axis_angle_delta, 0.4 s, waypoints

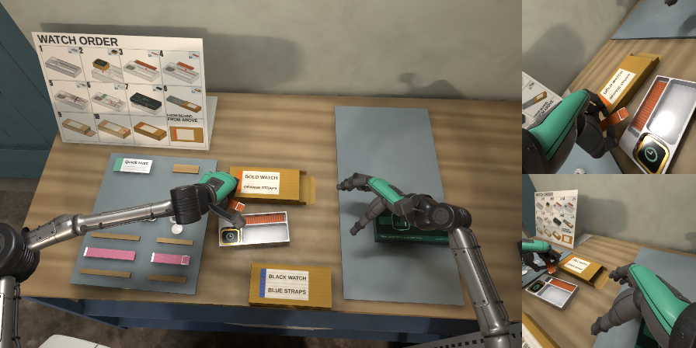R 532 -318 109, -14 62 -77, 98 20 -1, 95, tips 15 -8 124, 21 101 125, 4 102 125, -12 102 122, -28 99 105. L 558 -34 47, 0 -1 -100, -93 36 0, 8, tips 17 -30 107, 18 -62 108, 6 -45 64, -10 -42 58, -22 -41 53. Base. Camera 186 -154 907, 47 4 -88, 6 -100 -2

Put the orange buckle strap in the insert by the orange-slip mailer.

right position: 0.0 0.1 0.0; gripper: 9.4; thumb: 0.0 0.0 0.0; index: 0.0 0.0 0.0; middle: 0.0 0.1 0.0; ring: 0.0 0.1 0.0; little: -0.1 0.2 -0.1
left position: -1.7 -5.1 0.0; rotation: 0.02 -0.01 1.00 17.8; gripper: 0.0; thumb: 0.0 -0.3 -0.2; index: 0.1 0.4 -0.2; middle: 0.0 0.0 0.0; ring: 0.1 0.0 0.0; little: 0.1 0.0 0.0
base: 0.0 0.0 -0.1
